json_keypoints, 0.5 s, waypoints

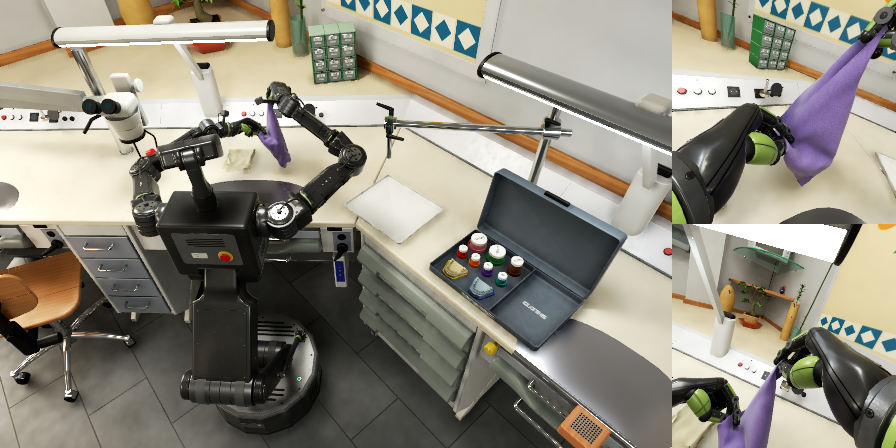R 600 -94 341, 50 47 -73, 80 7 59, 0, tips 17 54 119, 25 57 126, 5 44 119, -10 43 56, -22 42 51. L 598 -32 179, -5 -82 -57, -99 12 -8, 0, tips 14 -58 116, 25 -54 124, 5 -41 116, -10 -40 65, -21 -39 59. Base. Camera -938 -536 1235, 69 10 -71, 8 -99 -6
{"right": {"points": [539.8, -150.5, 428.0, 591.6, -94.9, 334.6, 607.6, -93.6, 346.4], "thumb": [16.7, 54.1, 118.8], "index": [25.3, 57.3, 125.6], "middle": [4.8, 43.7, 119.3], "ring": [-10.4, 43.1, 56.1], "little": [-21.9, 41.7, 51.0]}, "left": {"points": [603.6, 66.4, 247.5, 587.6, -30.6, 178.0, 607.4, -33.0, 179.6], "thumb": [14.3, -57.9, 115.7], "index": [24.5, -53.8, 124.2], "middle": [5.0, -40.8, 116.4], "ring": [-10.0, -40.5, 64.8], "little": [-21.2, -39.2, 58.6]}, "base": [0.0, 0.0, 0.000]}

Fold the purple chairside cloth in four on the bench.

{"right": {"points": [538.9, -150.4, 427.7, 590.7, -94.7, 334.3, 606.8, -93.4, 346.1], "thumb": [19.7, 72.0, 107.2], "index": [20.7, 40.2, 117.6], "middle": [5.0, 39.0, 116.7], "ring": [-10.5, 43.4, 55.9], "little": [-21.1, 40.8, 51.8]}, "left": {"points": [603.9, 67.0, 248.3, 565.0, -27.2, 176.7, 630.7, -35.2, 182.3], "thumb": [20.7, -1.1, 125.6], "index": [20.7, -69.2, 125.9], "middle": [6.0, -57.5, 125.0], "ring": [-10.0, -40.4, 66.5], "little": [-21.2, -38.5, 58.6]}, "base": [-0.2, 0.0, 0.000]}
